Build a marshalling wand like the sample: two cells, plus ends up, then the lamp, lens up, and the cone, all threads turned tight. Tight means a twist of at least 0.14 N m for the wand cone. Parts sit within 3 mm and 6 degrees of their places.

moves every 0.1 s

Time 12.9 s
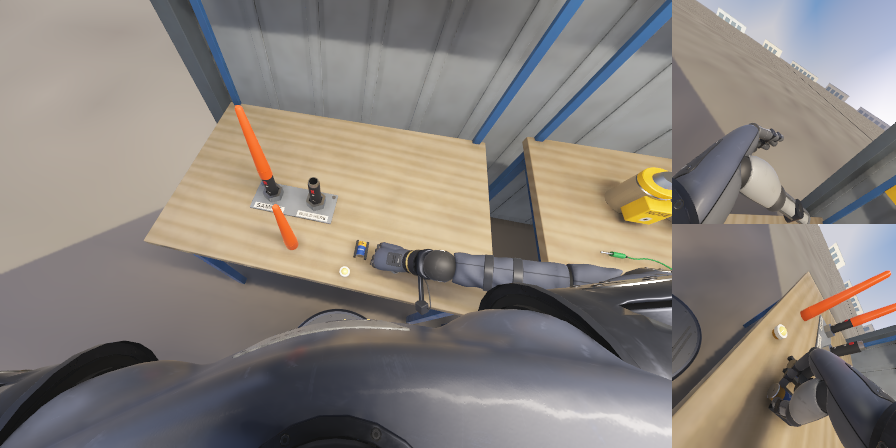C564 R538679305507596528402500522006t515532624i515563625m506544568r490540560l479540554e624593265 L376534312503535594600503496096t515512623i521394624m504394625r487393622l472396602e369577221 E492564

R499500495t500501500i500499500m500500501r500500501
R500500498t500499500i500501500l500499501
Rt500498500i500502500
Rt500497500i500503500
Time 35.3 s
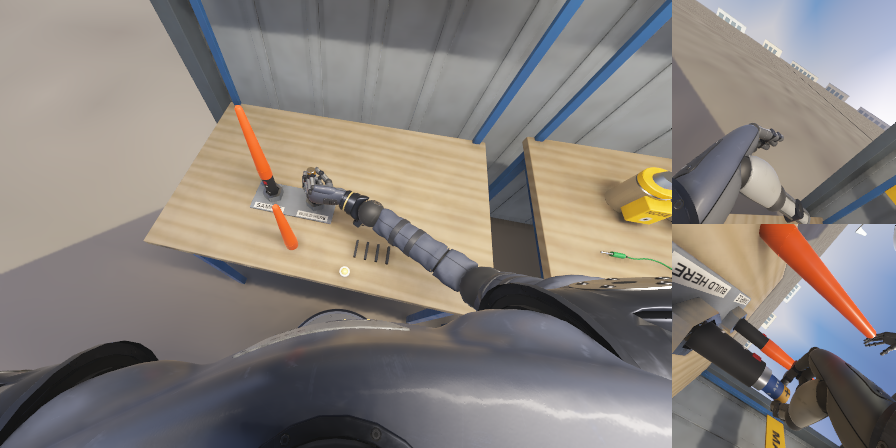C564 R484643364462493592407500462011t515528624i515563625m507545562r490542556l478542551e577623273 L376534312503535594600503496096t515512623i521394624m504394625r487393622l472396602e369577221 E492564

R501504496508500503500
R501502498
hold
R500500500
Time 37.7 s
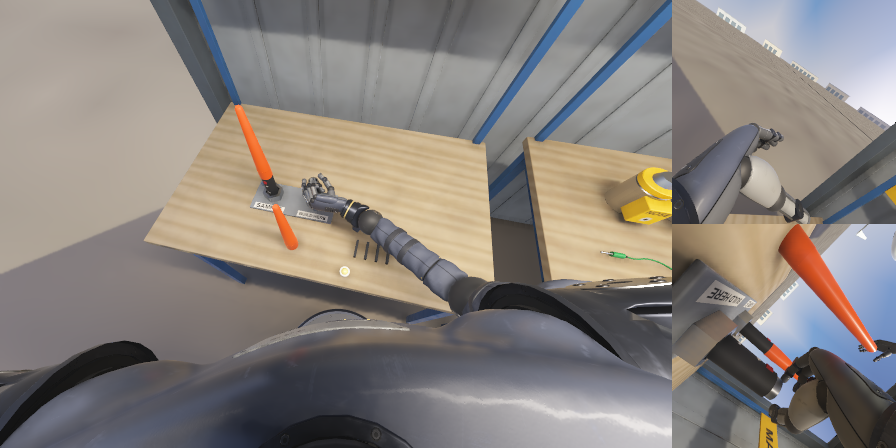C564 R485649362463488592407500462023t515520624i515574626m506543573r490540564l478540557e572626270 L376534312503535594600503496096t515512623i521394624m504394625r487393622l472396602e369577221 E492564

R508489475487499495500r500500502
R513493462481499492500l500500502
R516499453477500490500
R518504450475500489500
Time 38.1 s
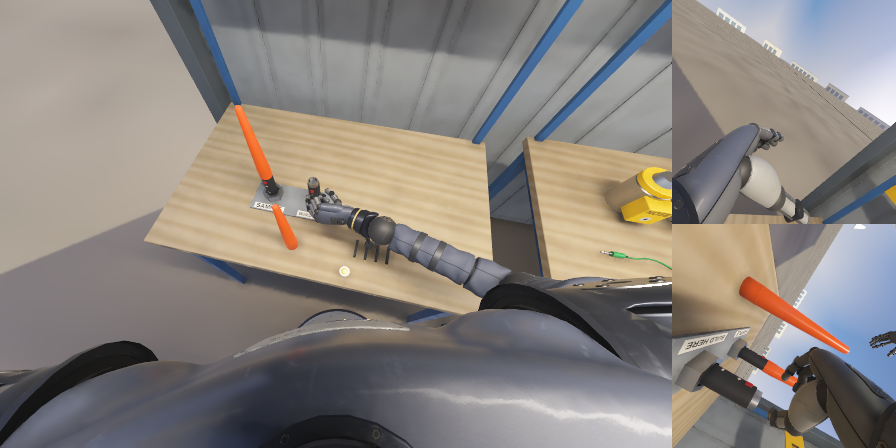C564 R490648345463520591408500462027t515518624i515576626m506543574r490540566l478540559e593618270 L376534312503534594600503496096t515512623i521394624m504394625r487393622l472396602e369577221 E492564

R518508451474500489500l501500501
R518511453474500489500
R518512454474500489500
R519512454474500489500
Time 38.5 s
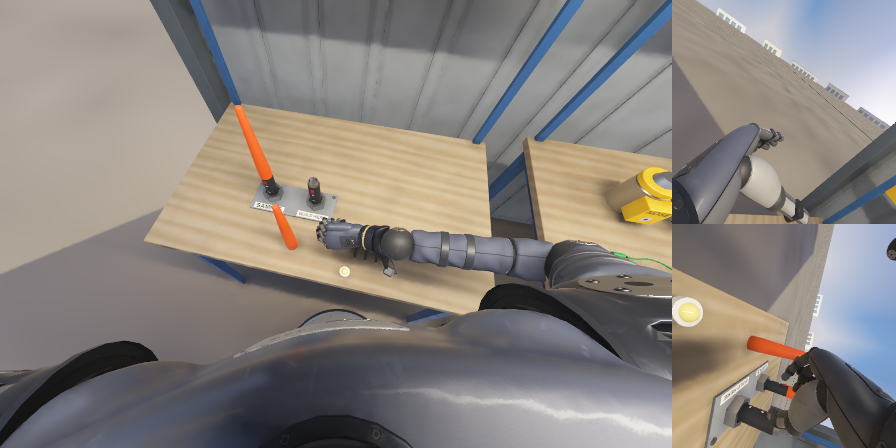C564 R499654323470559575408501462027t515517624i515576626m506543574r490540566l479540560e609603280 L376534312503534594600503496096t515512623i521394624m504394625r487393622l472396602e369577221 E492564

R520513455473500489500
R519515456473500489500
R517516459474500490500
R514517464476500491500
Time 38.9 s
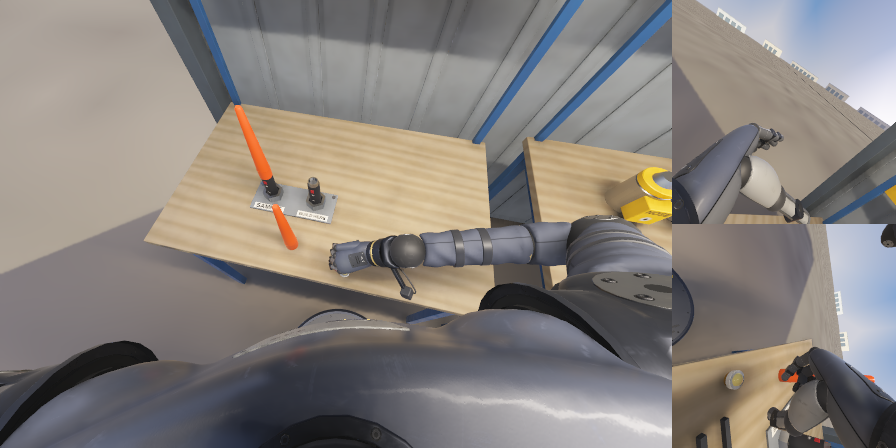C564 R507662303482587546407500462027t515517624i515576626m506543574r490540566l479540560e613593288 L376534312503534594600503496096t515512623i521394624m504394625r487393622l472396602e369577221 E492564

R511517473480500492500
R506516485485500494500
R502513494489500496500
R499507498
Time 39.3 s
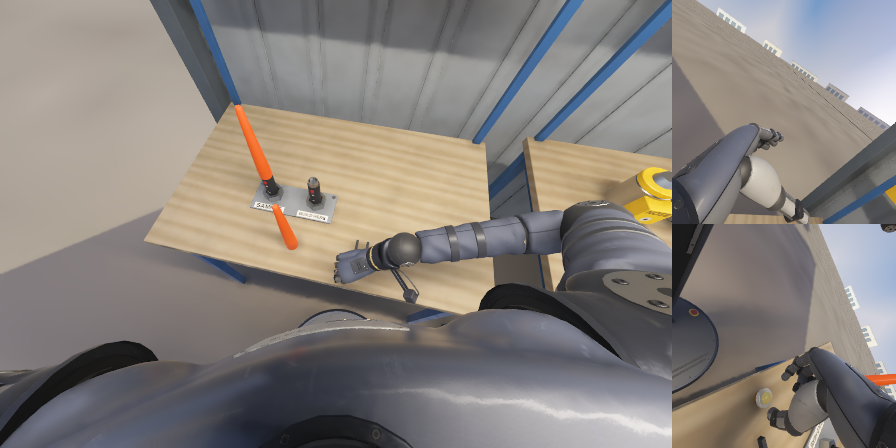C564 R510668296489595528407500463027t515517624i515576626m506543574r490540566l479540560e610591293 L376534312503535594600503496096t515512623i521394624m504394625r487393622l472396602e369577221 E492564

hold
hold
hold
R499504502
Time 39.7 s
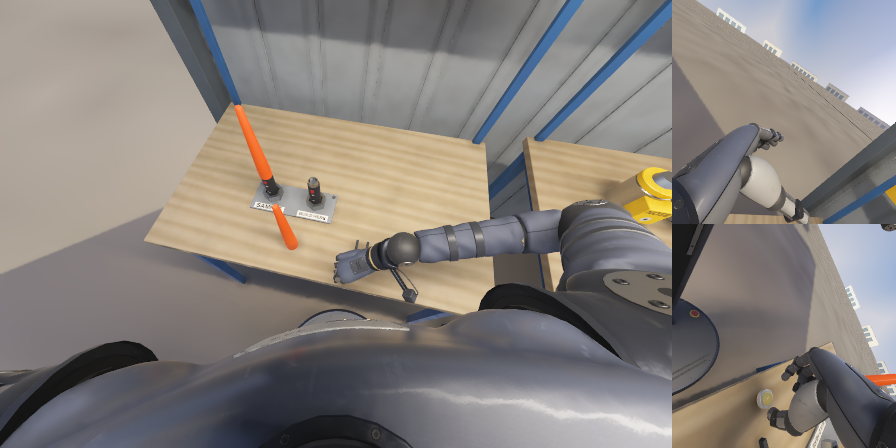C564 R510669296489595528407500462027t515517624i515576626m506543574r490540566l479540560e610591294 L376534312503534594600503496096t515512623i521394624m504394625r487393622l472396602e369577221 E492564

R498510504
R497517505
R497521506t500503500i500497500
R498520506t500504499i500495499l500500499
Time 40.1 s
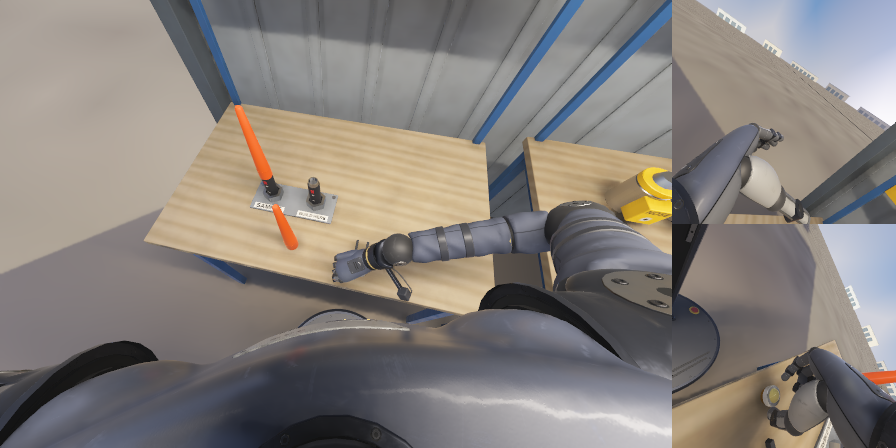C564 R509676298489595528407500462025t515519624i515575626m506543574r490540566l479540560e607593295 L376534312503535594600503496096t515512623i521394624m504394625r487393622l472396602e369577221 E492564

R498517505t500502500i500497500l500499500
R499512503t500504500i500495500
R499507501t500500501i500501500
hold
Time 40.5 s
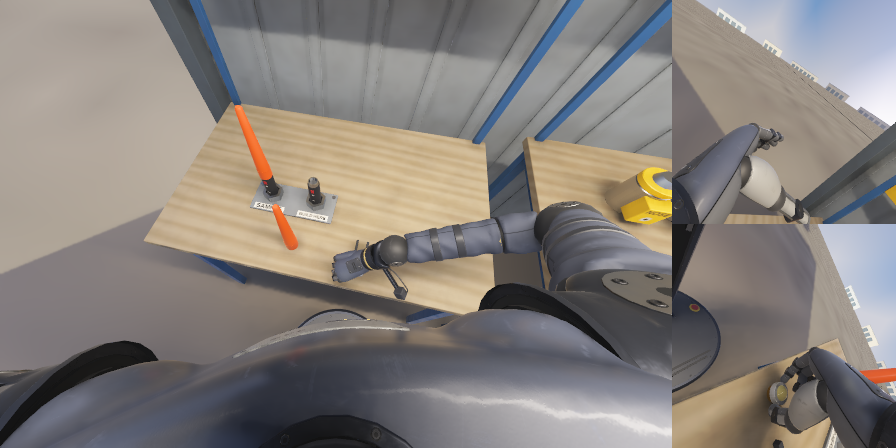C564 R508681300489595527407500462021t516521624i516572625m506543574r490540566l479539560e604595296 L376534312503535594600503496096t515512623i521394624m504394625r487393622l472396602e369577221 E492564

hold
Rt500504500i500496500
Rt500506500i500496500
hold
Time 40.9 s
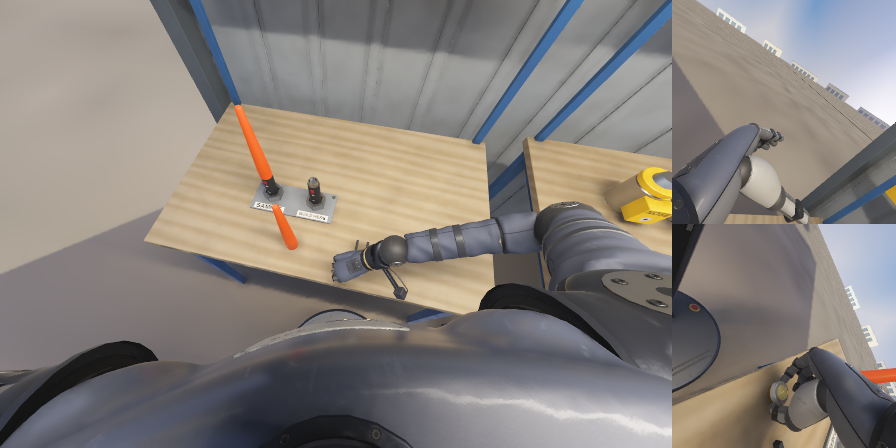C564 R508681300489595528407500462017t516525625i516570625m506543574r490540566l479539560e604595296 L376534312503535594600503496096t515512623i521394624m504394625r487393622l472396602e369577221 E492564

Rt499505500i499496500
Rt500502499i500498500
Rt500507498i500493498m500500499r500500499l500501499
Rt501512497i502488497m500500497r500500497l501500497
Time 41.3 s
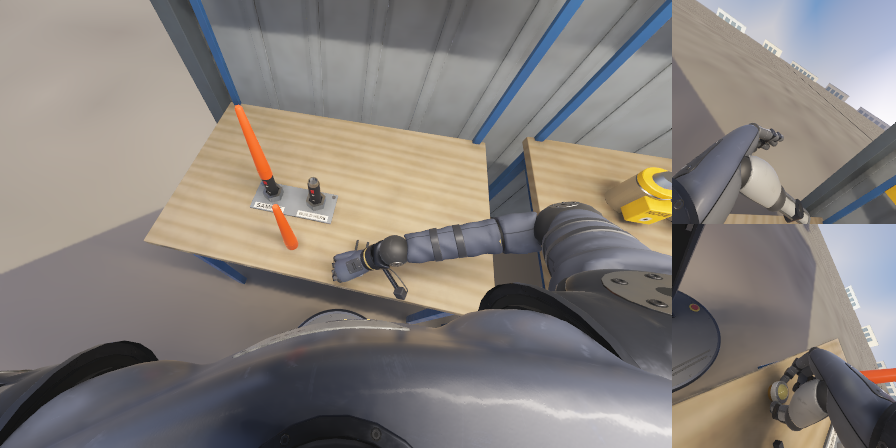C564 R508681300489595528407500462015t515526624i515569625m506543573r490540566l479539559e604595296 L376534312503535594600503496096t515512623i521394624m504394625r487393622l472396602e369577221 E492564

Rt501514496i502486496
Ri502487497m500500497r500500497l501500497
R500497501m500500497r500500497l501500497
R500494500t501513497m500500497
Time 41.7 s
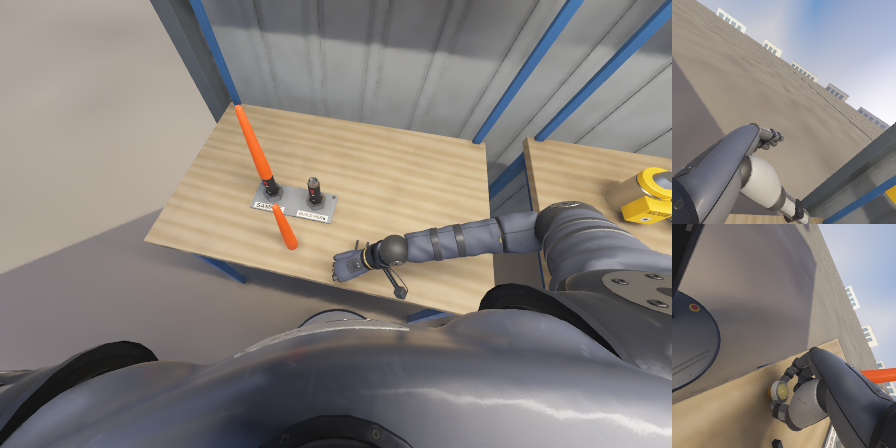C564 R508680300489595528407500462014t515528624i516569625m506544569r491540562l480539555e604595296 L376534312503535594600503496096t515512623i521394624m504394625r487393622l472396602e369577221 E492564

R500489500i501486497m500500497r500500497l500500498
R500486500
R500486500m500500497r499500497l500500498
R500489500
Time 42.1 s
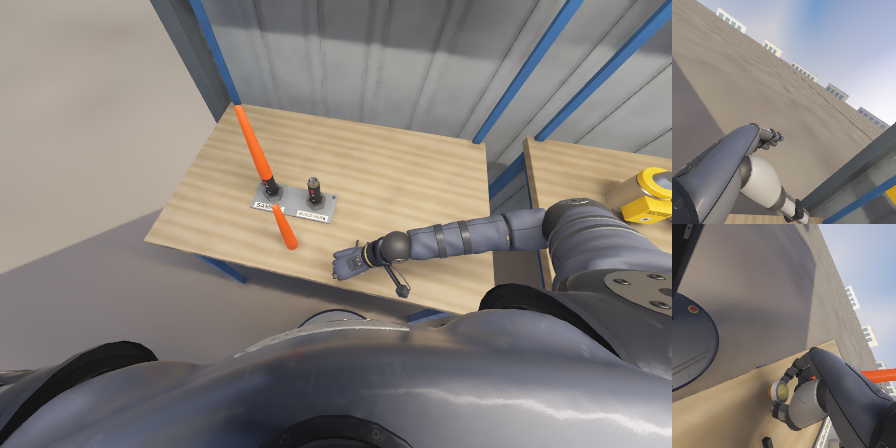C564 R508675300489595528407500462014t515527624i515569625m506544567r491540559l479539554e606593296 L376534312503534594600503496096t515512623i521394624m504394625r487393622l472396602e369577221 E492564

R500494500m500500497r500501498l500501498
hold
hold
R497491507499502500500m500501499r499501499l500501499
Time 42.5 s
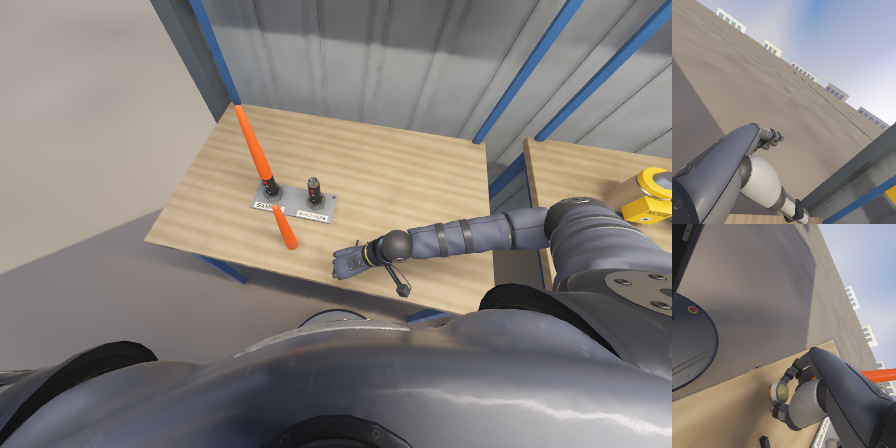C564 R508673300489596527407500463014t515527624i515569625m506544564r491541557l479540552e606592296 L376534312503535594600503496096t515512623i521394624m504394625r487393622l472396602e369577221 E492564

R493481516498504499500
R488475529498504499500
R483474539497505498500r500502499l500501500
R481474544497506498500
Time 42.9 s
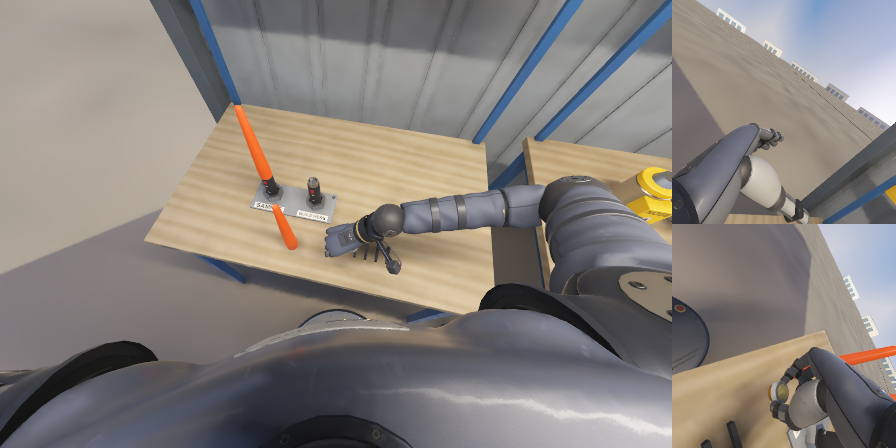C564 R504664311492596525405500469014t515527624i515569625m506544563r490542556l478541551e603587304 L376534312503534594600503496096t515512623i521394624m504394625r487393622l472396602e369577221 E492564

R480475545497506499500
R480475546497505499500
R481475546497505499500
R481476546497505499500
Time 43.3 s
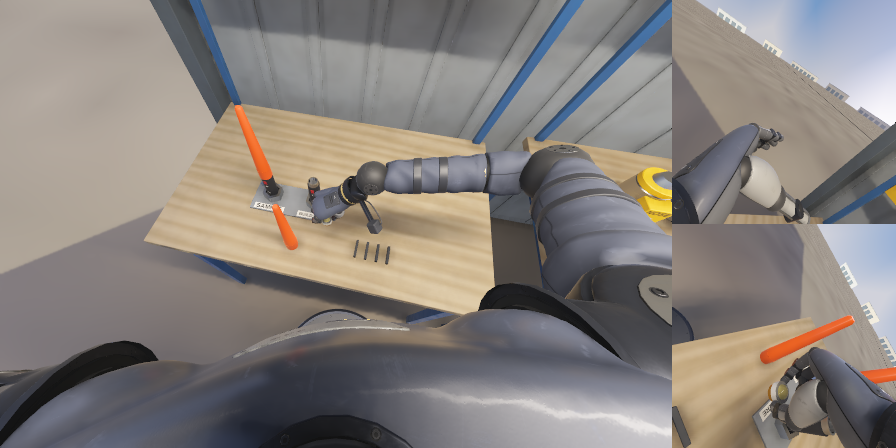C564 R494652333496598520403501477014t515527624i515569625m506545563r490543556l478542551e594581314 L376534312503535594600503496096t515512623i521394624m504394625r487393622l472396602e369577221 E492564

R481477547497505500500
R481479548497505500500
R481481548497505500500
R482485545497504500500
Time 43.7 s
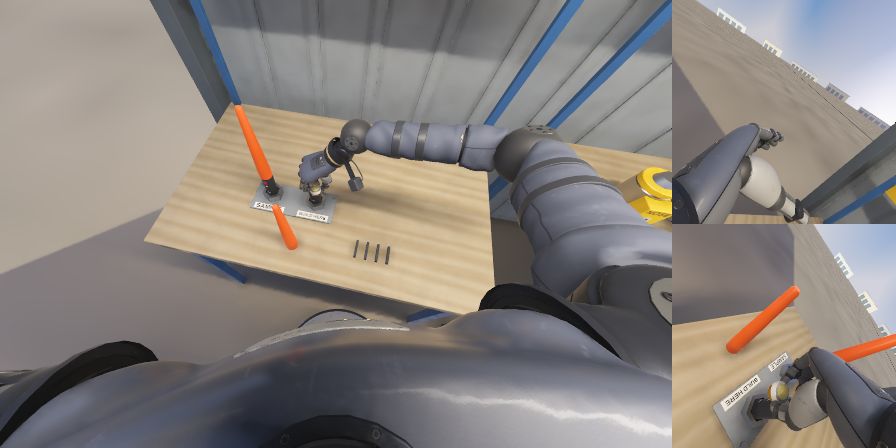C564 R486643354498599515401500484014t515527624i515569625m506545563r490543556l478542551e582577321 L376534312503535594600503496096t515512623i521394624m504394625r487393622l472396602e369577221 E492564

R485489541497504500500
R488496532498503500500
R492500523499502500500
R497501511
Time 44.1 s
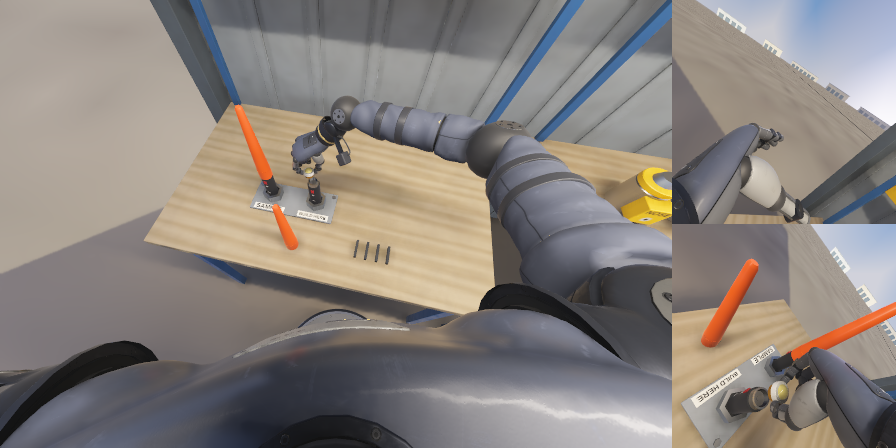C564 R482642366498599512401500488014t515527624i515569625m506545563r490543556l478542551e571577324 L376534312503535594600503496096t515512623i521394624m504394625r487393622l472396602e369577220 E492564

R500500503
R500500500t500513497
hold
R501500499
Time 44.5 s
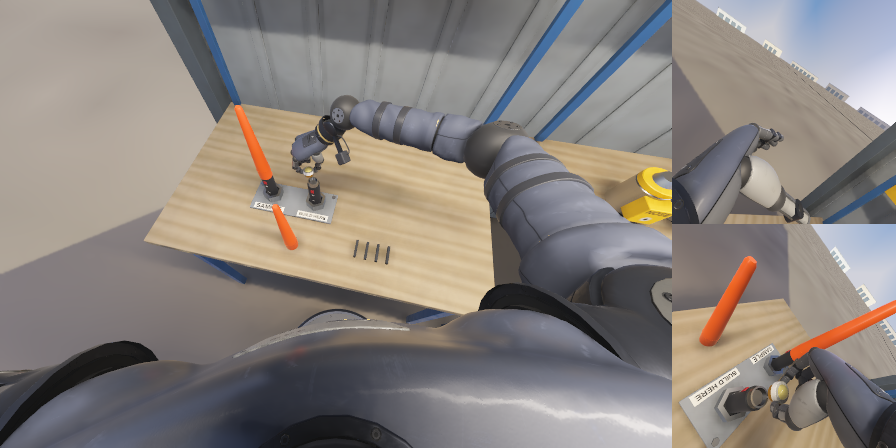C564 R481642367498599512401500488014t515527624i515568625m506545563r490543556l478542551e570577324 L376534312503535594600503496096t515512623i521394624m504394625r487393622l472396602e369577221 E492564

R503501497501500500500
R505503494502500500500
R507506492503500500500e511499498
R507508492e510499498
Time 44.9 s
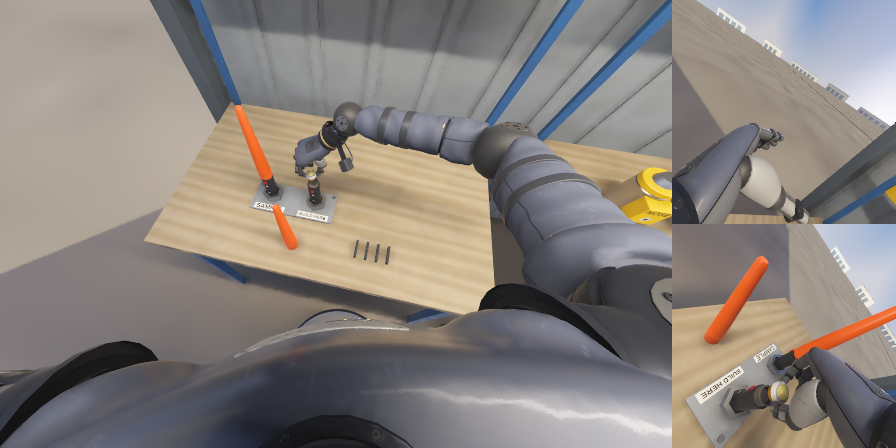C564 R484644364498599515401500488014t515527624i515568625m506545563r490543556l478542551e573577323 L376534312503534594600503496096t515512623i521394624m504394625r487393622l472396602e369577221 E492564

R504507496501500501500
R501506499
R500505500
R500504500
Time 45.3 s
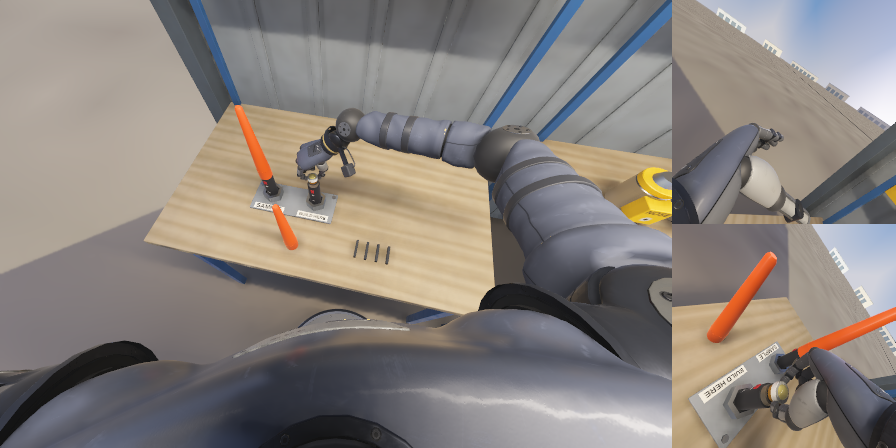C564 R485647364498599516401500488014t515527624i515568625m506545563r490543556l478542551e575578322 L376534312503535594600503496096t515512623i521394624m504394625r487393622l472396602e369577221 E492564

R500503501
R499501502501500500500
R500501502503500500500
R501501501505500500500
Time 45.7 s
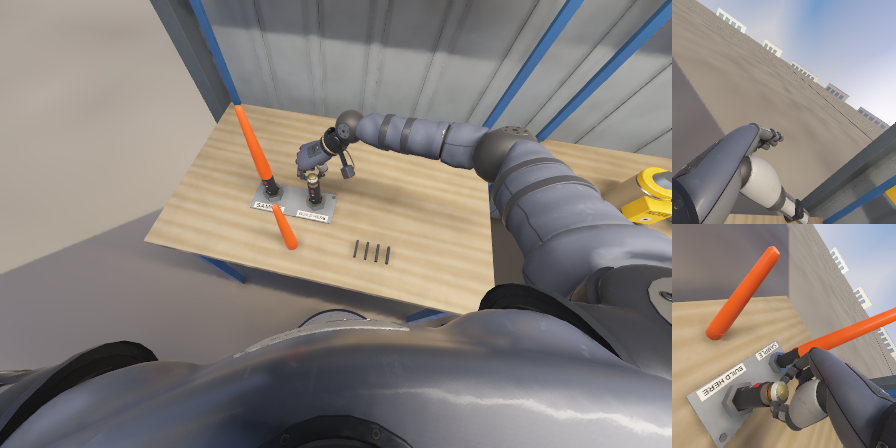C564 R484647365498598518401500488014t515527624i515568625m506545563r490543556l478542551e574579322 L376534312503535594600503496096t515512623i521394624m504394625r487393622l472396602e369577221 E492564

R501501499507500501500
R500500497508500501500
R501501496507500501500
R501502498505500501500
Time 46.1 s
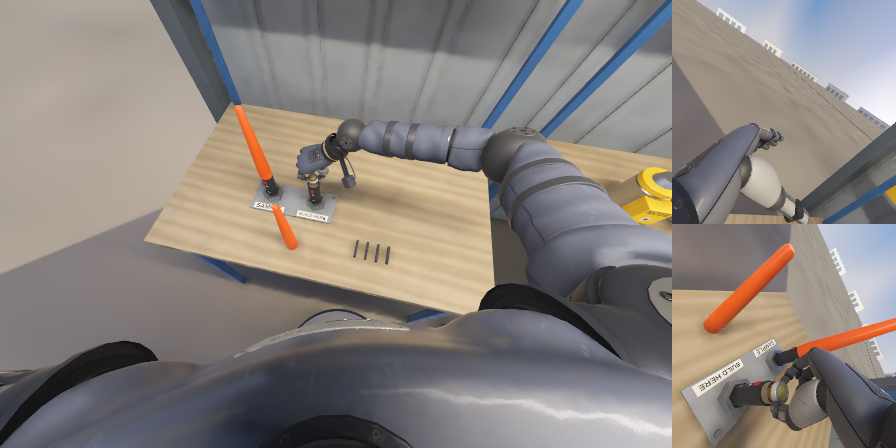C564 R485648364497596529401500488014t515527624i515568625m506545563r490543556l478542551e577578322 L376534312503534594600503496096t515512623i521394624m504394625r487393622l472396602e369577221 E492564

R500502499
hold
hold
R500502500
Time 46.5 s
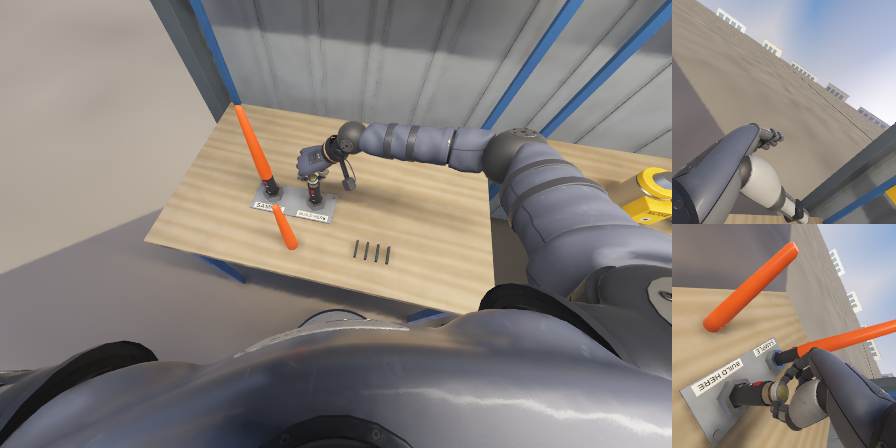C564 R484648364496595530401500488014t515527624i515568625m506545563r490543556l478542551e578579321 L376534312503535594600503496096t515512623i521394624m504394625r487393622l472396602e369577221 E492564

R500503500
R500503500
R500503500t500510498i502490498
Rt500503499i501496499
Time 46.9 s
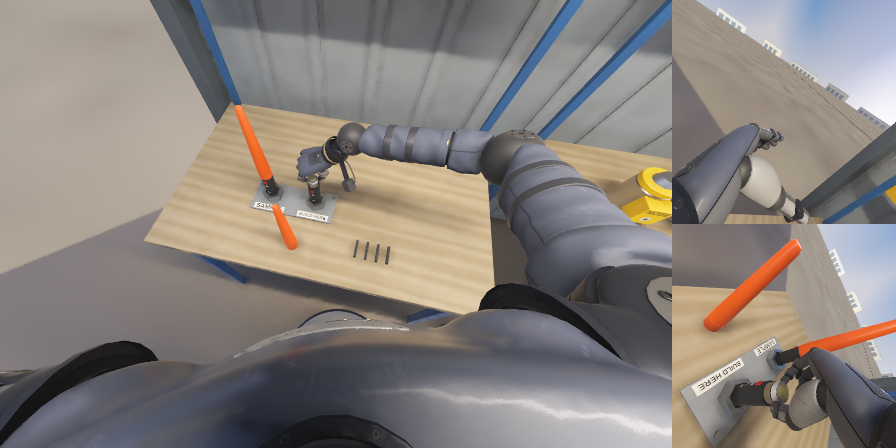C564 R484649364496595530401500488015t515527624i515568625m506545563r490543556l478542551e577579321 L376534312503534594600503496096t515512623i521394624m504394625r487393622l472396602e369577221 E492564

Rt500499500i500501500
Rt500498500i499502500
R500500500t500497500i499503500
R500494500t500496500i500504500
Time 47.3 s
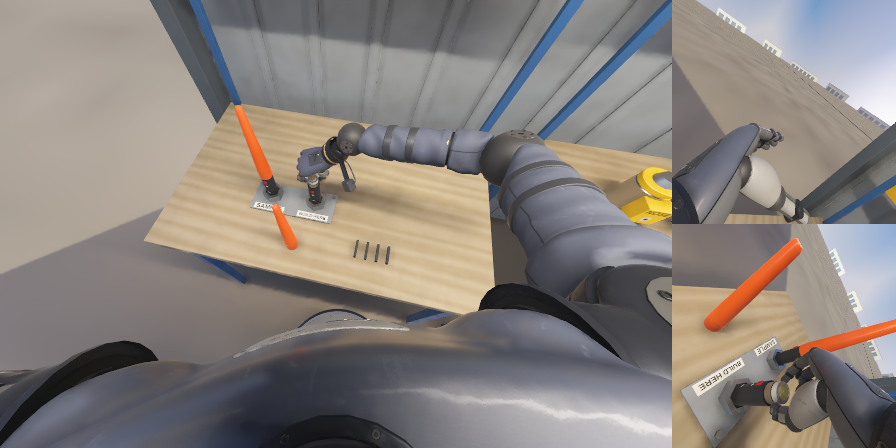C564 R484649364496595530401500488018t515524624i514571625m506545563r490543556l478542551e577580321 L376534312503535594600503496096t515512623i521394624m504394625r487393622l472396602e369577221 E492564

R500485500t500493500i500506500m500499505r500498503l501498502
R501475500m500500506r500498506l501497503
R500469500m500500506r500499504l500498505e506482505
R500470500m500500506r500500503
